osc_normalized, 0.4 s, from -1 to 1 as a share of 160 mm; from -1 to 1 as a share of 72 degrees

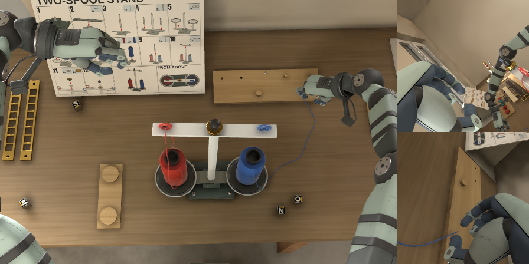R 639 -268 810, 5 -1 -100, 44 90 1, 8, tips 15 24 91, 15 54 92, 6 36 62, -8 34 55. L 524 174 1211, -13 -62 -77, -1 78 -63, 9, tips 14 -24 91, 15 -55 91, 5 -37 62, -8 -34 55. Base. Camera 136 28 1935, 35 1 -94, -1 -100 -1

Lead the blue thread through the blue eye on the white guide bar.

[0.036, 0.011, -0.012, -0.024, -0.111, 0.192, 0.79, 0.000, 0.000, 0.000, 0.000, 0.000, 0.000, 0.000, 0.000, 0.000, 0.000, 0.000, 0.000, 0.000, 0.000, 0.000, 0.000, 0.000, 0.000, 0.77, 0.000, 0.000, 0.000, 0.000, 0.000, 0.000, 0.000, 0.000, 0.000, 0.000, 0.000, 0.000, 0.000, 0.000, 0.000]
